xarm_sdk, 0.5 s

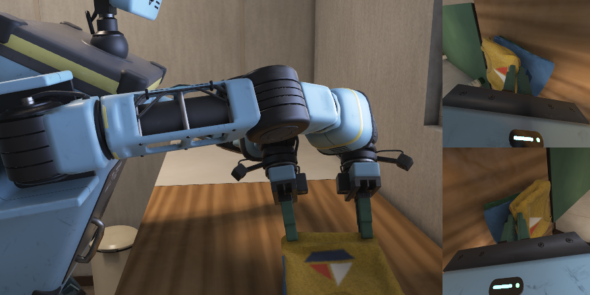R 580 -100 908, -7 -57 -82, -10 -82 57, 6. L 444 -91 905, 7 -57 -82, 17 81 -55, 6. Base. Camera 302 -837 1262, 2 97 -24, 100 -3 -3
right.set_servo_cartesian([580.1, -99.7, 908.3, 145.2, -0.1, -6.7])
right.set_gripper_position(50)
left.set_servo_cartesian([443.5, -91.1, 905.4, -145.8, 8.8, 173.8])
left.set_gripper_position(48)
base.move(0.0, 0.0, 0.0)

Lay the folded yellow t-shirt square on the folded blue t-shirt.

right.set_servo_cartesian([583.9, -76.2, 880.8, 146.7, 0.1, -6.8])
right.set_gripper_position(52)
left.set_servo_cartesian([447.4, -67.4, 877.5, -147.4, 8.8, 173.7])
base.move(-0.2, 0.2, 0.0)
